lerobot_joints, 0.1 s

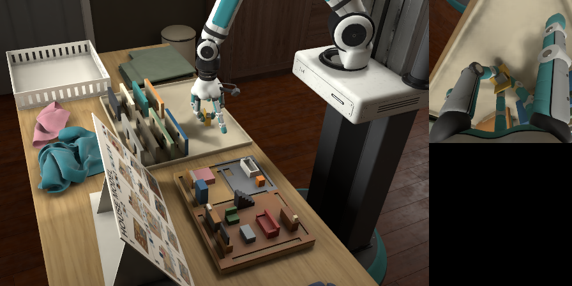R joints 28 34 125 1 21 -20, 422 -193 46, 0 0 -100, 99 -15 0, 18, tips 0 -18 146, 103 -33 138, 9 14 146, -9 13 146, -101 -33 139. Torso joints 683. Base. Camera 920 954 867, -34 -73 -60, -92 40 3
{"j1.pos": 28.3, "j2.pos": 33.8, "j3.pos": 125.3, "j4.pos": 0.8, "j5.pos": 20.8, "j6.pos": -20.2, "grip.pos": 11, "thumb_x.pos": 0.0, "thumb_y.pos": -18.1, "thumb_z.pos": 146.3, "index_x.pos": 102.8, "index_y.pos": -33.4, "index_z.pos": 137.9, "middle_x.pos": 9.1, "middle_y.pos": 13.5, "middle_z.pos": 145.8, "ring_x.pos": -8.7, "ring_y.pos": 13.3, "ring_z.pos": 146.3, "little_x.pos": -101.4, "little_y.pos": -32.8, "little_z.pos": 138.7, "t1.pos": 682.9, "forward.pos": 0.0, "left.pos": 0.0, "turn_left.pos": 0.0}

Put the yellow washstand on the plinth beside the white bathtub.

{"j1.pos": 26.5, "j2.pos": 29.9, "j3.pos": 126.7, "j4.pos": 0.7, "j5.pos": 23.3, "j6.pos": -18.3, "grip.pos": 2, "thumb_x.pos": 0.0, "thumb_y.pos": -8.7, "thumb_z.pos": 141.6, "index_x.pos": 100.3, "index_y.pos": -32.5, "index_z.pos": 139.1, "middle_x.pos": 7.1, "middle_y.pos": 6.5, "middle_z.pos": 142.8, "ring_x.pos": -5.8, "ring_y.pos": 6.0, "ring_z.pos": 143.0, "little_x.pos": -96.4, "little_y.pos": -30.9, "little_z.pos": 141.7, "t1.pos": 682.9, "forward.pos": 0.0, "left.pos": -0.1, "turn_left.pos": 0.0}
